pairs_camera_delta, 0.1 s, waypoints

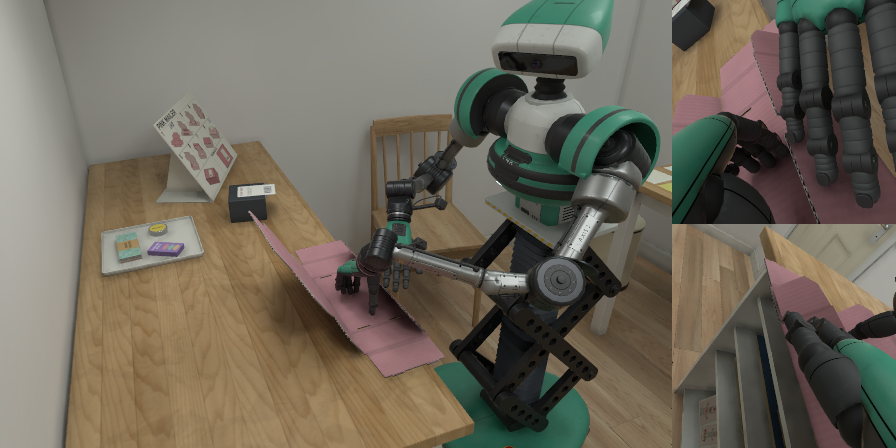R 162 132 1317, -1 95 32, -15 31 -94, 29, tips 55 104 74, 27 143 97, 4 153 102, -18 146 97, -39 123 85. L 62 172 1238, 0 88 47, 40 43 -81, 75, tips 16 -2 124, 21 -92 126, 4 -90 125, -13 -93 122, -28 -93 108. Base. Camera 1605, -2 -88 -47

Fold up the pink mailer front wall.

R: position x=-3 y=+11 z=+1 rotation rx=+1.7 ry=+1.8 rz=+0.1 grip=-1 thumb thumb_x=+0 thumb_y=+0 thumb_z=+0 index index_x=+0 index_y=+0 index_z=+0 ring ring_x=-2 ring_y=-1 ring_z=+1 little little_x=+0 little_y=-1 little_z=+1 | L: position x=+0 y=+11 z=+6 rotation rx=-0.1 ry=+0.3 rz=-1.0 grip=-2 thumb thumb_x=+6 thumb_y=-5 thumb_z=+0 index index_x=+0 index_y=+0 index_z=+0 middle middle_x=-2 middle_y=-8 middle_z=+1 ring ring_x=+0 ring_y=+0 ring_z=+0 little little_x=+0 little_y=-1 little_z=-1 | base forward=+0 left=+0 turn_left=+0.0
